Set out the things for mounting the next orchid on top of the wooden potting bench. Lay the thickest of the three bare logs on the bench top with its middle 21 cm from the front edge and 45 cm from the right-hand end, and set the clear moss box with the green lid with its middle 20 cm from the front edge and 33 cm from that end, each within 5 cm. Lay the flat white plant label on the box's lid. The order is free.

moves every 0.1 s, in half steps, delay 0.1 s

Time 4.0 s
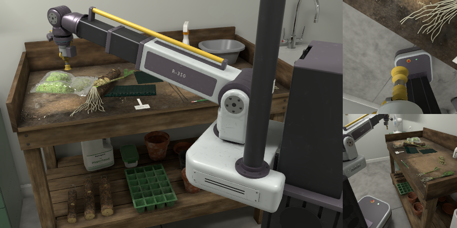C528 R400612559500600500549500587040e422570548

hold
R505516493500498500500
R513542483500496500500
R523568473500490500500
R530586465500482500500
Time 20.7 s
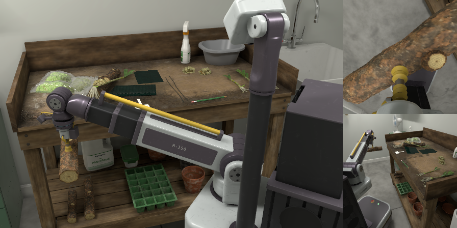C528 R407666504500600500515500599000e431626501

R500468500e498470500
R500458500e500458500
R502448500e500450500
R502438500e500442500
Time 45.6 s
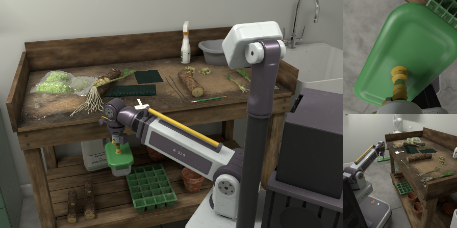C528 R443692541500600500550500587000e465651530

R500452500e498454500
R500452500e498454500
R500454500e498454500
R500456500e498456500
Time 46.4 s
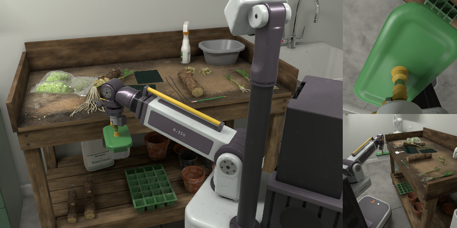C528 R443672540500600500550500587000e465631529

R500454502e498454500
R500454502e498454500
R500454500e498454500
R500454500e498454500
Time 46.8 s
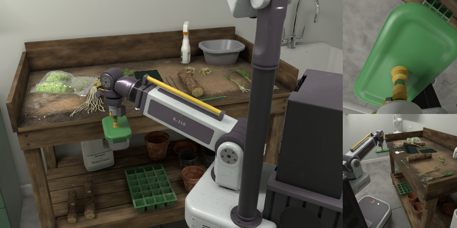C528 R443662541500600500550500587000e465621530

R500454500e500454500
R500454500e500454500
R500460500e500458500
R500466500e500464500
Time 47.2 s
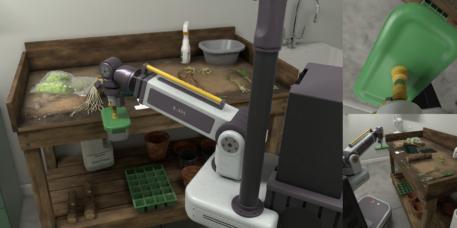C528 R443653541500600500550500587000e465611530

R500472500e500472500
R500480500e500480500
R500488500
hold
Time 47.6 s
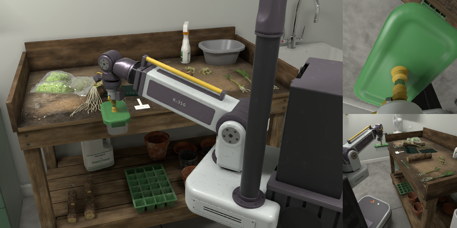C528 R443647541500600500550500587000e465605530

hold
hold
R511490516
R525482534
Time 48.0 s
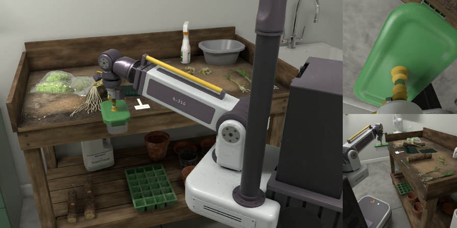C528 R443646541500600500550500587000e465605530

R540476555
R551474571
R557476582
R559478588
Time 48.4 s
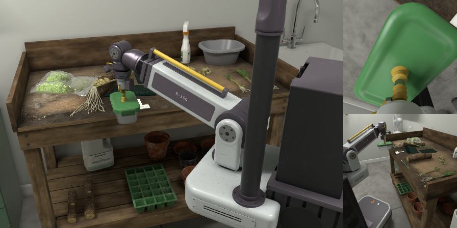C528 R453641554499600500550501587000e471601539

R559482588
R559484588
R557484591
R557482592
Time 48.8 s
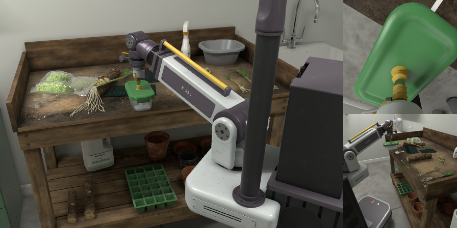C528 R465638573499600499550501587000e481598554

R557482591
R557482589
R557484591
R557486591
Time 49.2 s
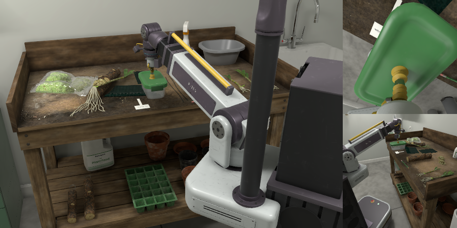C528 R478634593499600500550501587000e490594571

R558484586
R562482585
R568482582
R571482580
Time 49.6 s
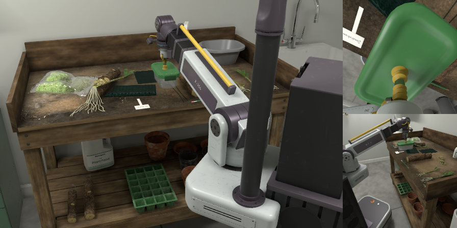C528 R491631612499600500549501587000e500591588

R576482574
R579482570
R584484565
R588486560
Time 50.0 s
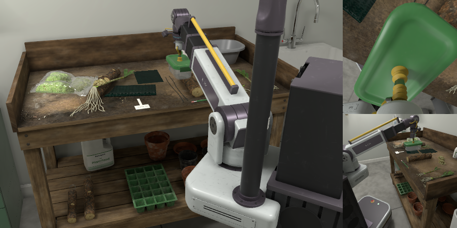C528 R508627628499600500549501587000e513587604

R592492553
R595498548
R595506546
R593518547
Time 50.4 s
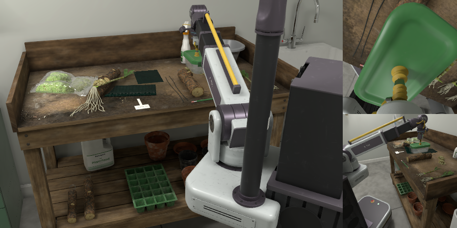C528 R528626639499600500550501587000e530586615

R586538542
R577558536
R554570526
R534576518
